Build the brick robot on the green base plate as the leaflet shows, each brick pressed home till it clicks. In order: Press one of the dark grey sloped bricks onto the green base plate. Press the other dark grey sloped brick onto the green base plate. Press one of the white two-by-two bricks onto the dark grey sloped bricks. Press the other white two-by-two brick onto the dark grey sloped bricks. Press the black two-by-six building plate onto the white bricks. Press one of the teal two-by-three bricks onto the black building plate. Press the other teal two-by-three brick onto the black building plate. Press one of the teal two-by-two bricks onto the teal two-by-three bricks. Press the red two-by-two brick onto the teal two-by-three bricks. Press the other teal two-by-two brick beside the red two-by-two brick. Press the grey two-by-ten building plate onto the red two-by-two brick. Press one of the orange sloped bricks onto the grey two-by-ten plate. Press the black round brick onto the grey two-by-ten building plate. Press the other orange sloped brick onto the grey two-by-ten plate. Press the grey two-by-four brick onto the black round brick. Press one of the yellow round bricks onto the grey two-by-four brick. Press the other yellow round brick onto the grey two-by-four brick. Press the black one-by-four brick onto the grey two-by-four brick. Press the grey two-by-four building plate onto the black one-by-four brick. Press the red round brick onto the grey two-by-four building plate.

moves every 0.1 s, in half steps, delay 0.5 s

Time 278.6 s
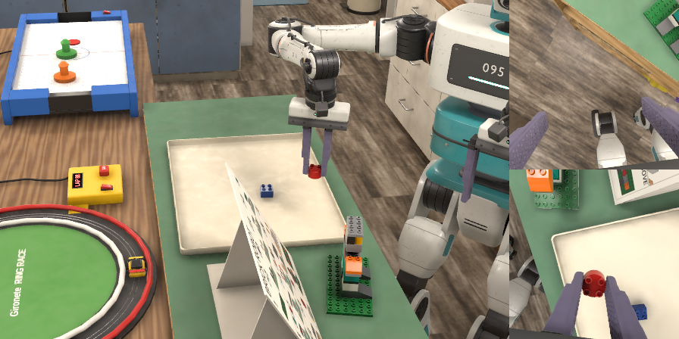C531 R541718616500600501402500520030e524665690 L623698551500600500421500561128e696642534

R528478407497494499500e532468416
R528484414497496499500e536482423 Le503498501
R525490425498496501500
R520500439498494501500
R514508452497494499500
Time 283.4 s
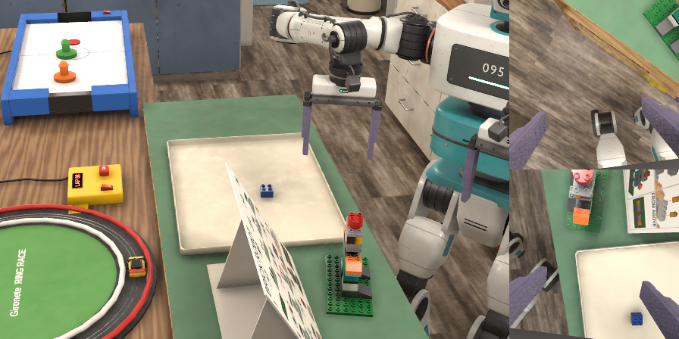C531 R550699607500600499400500509128e524650674 L623698551500600500421500561128e696641534

hold
hold
hold
hold
hold
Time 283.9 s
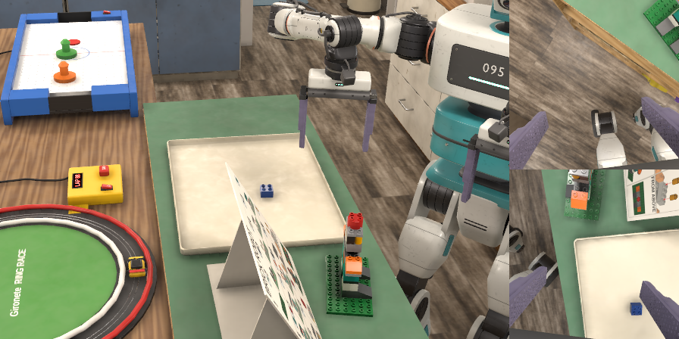C531 R549699613500600500400500509128e524651681 L623698551500600500421500561128e696641534

hold
hold
hold
hold
hold
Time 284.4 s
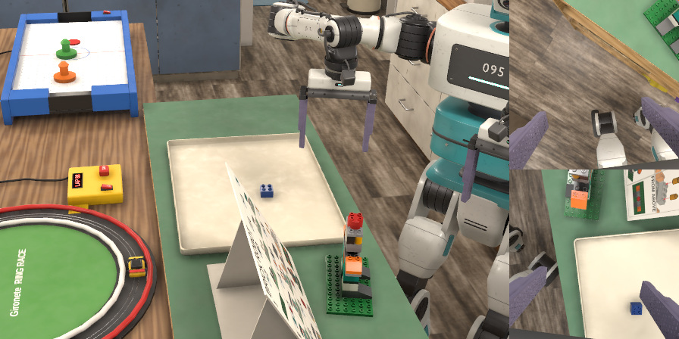C531 R549699613500600500400500509128e524651681 L623698551500600500421500561128e696641534

hold
hold
hold
hold
hold
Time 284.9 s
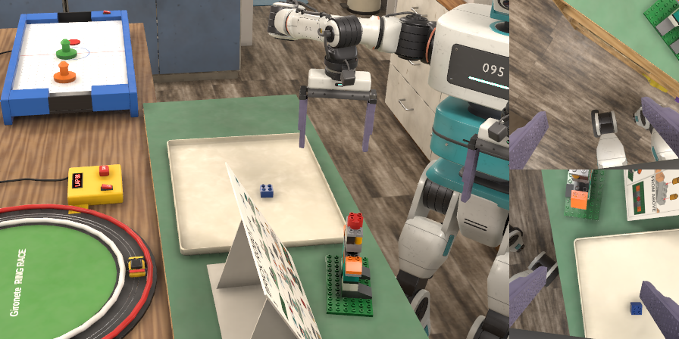C531 R549699613500600500400500509128e524651681 L623698551500600500421500561128e696641534

done
